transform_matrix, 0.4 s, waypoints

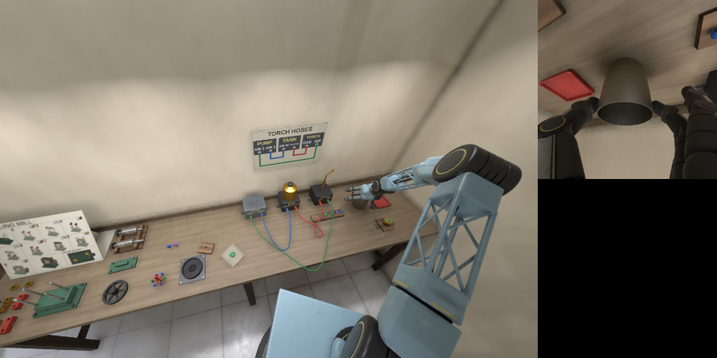R 906 -169 899, 47 3 -88, -6 100 0, 84, tips 0 -58 176, 30 97 176, 0 49 178, -30 96 176. Base. Head 15 45. Camera 20 224 1814, 68 19 -71, 27 -96 0
matrix: -0.880 -0.063 0.470 0.906 -0.054 0.998 0.033 -0.169 -0.472 0.003 -0.882 0.899; gripper: 0.084; thumb: 0.000 -0.058 0.176; index: 0.030 0.097 0.176; middle: 0.000 0.049 0.178; ring: -0.030 0.096 0.176
base: 0.000 0.000 0.000
head: 0.268 0.785

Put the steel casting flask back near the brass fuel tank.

matrix: -0.880 -0.063 0.470 0.881 -0.055 0.998 0.032 -0.147 -0.471 0.003 -0.882 0.954; gripper: 0.069; thumb: 0.000 -0.048 0.176; index: 0.030 0.096 0.176; middle: 0.000 0.034 0.177; ring: -0.030 0.095 0.176
